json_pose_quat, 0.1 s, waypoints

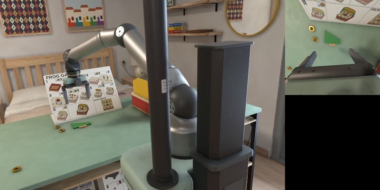R 643 240 160, 0 0 -100, 23 -97 0, 110. Base. Camera -518 408 502, 86 -41 -29, -45 -89 -7
{"arm": {"position": [0.643, 0.240, 0.160], "rotation": [0.001, 0.993, 0.115, -0.003], "gripper": 0.110}, "base": [0.000, 0.000, 0.000]}

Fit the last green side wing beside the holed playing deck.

{"arm": {"position": [0.644, 0.239, 0.104], "rotation": [0.001, 0.998, 0.067, -0.003]}}
